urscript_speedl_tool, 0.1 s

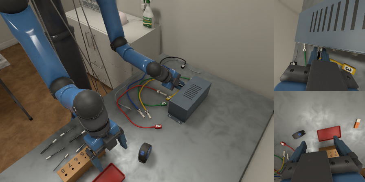R -110 564 261, 14 98 -17, -69 -2 -72, 94. L 218 700 706, 72 68 12, -51 64 -57, 17. Base. Camera 1553, -3 71 70, 100 5 0

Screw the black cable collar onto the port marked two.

speedl(in_tool([0.000, 0.000, 0.000, 0.00, 0.00, 0.00]), a=5) # right
rq_move(0) # right
speedl(in_tool([-0.001, -0.001, -0.009, 1.34, 0.00, 0.57]), a=5) # left
rq_move(219) # left
set_base([0.000, 0.000, 0.00])
